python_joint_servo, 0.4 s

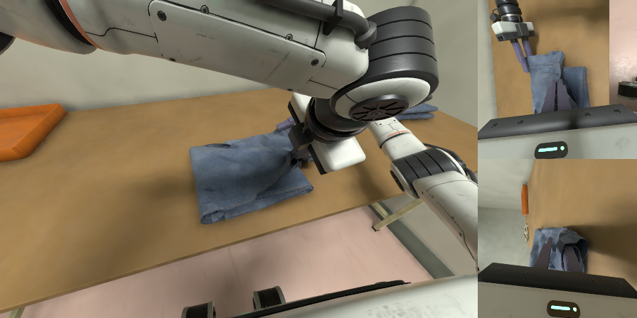R joints 62 36 -31 43 109 -100 7, 586 -247 847, 4 90 -44, -8 -44 -90, 26. L joints 124 -14 -97 91 90 -70 27, 396 -203 925, 49 -22 -84, -87 -19 -46, 3. Torso joints 216. Base. Head -10 46. Camera 149 -14 1186, 68 -12 -72, -17 -98 0
right.servo_j([1.079, 0.634, -0.536, 0.743, 1.901, -1.737, 0.129])
right.gripper.move(0.026)
left.servo_j([2.168, -0.245, -1.690, 1.589, 1.572, -1.219, 0.463])
left.gripper.move(0.003)
torso.move(0.216)
base.move(0.000, 0.000, 0.000)
head.move(-0.174, 0.803)

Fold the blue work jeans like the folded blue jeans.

right.servo_j([0.981, 0.757, -0.469, 0.908, 1.918, -1.652, 0.221])
right.gripper.move(0.030)
left.servo_j([2.160, -0.235, -1.696, 1.591, 1.565, -1.213, 0.454])
left.gripper.move(0.000)
base.move(0.000, 0.000, 0.001)
